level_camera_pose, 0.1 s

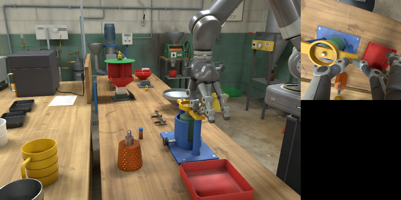R 176 286 801, 0 100 0, 42 0 -91, 7, tips 0 -17 176, 30 107 170, 0 14 178, -30 107 169. Camera 486, 0 30 95, 100 0 0
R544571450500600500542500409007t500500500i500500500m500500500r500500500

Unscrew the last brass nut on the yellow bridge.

R544571450500600500574500432000t500512495i500492505m500484493r500492504
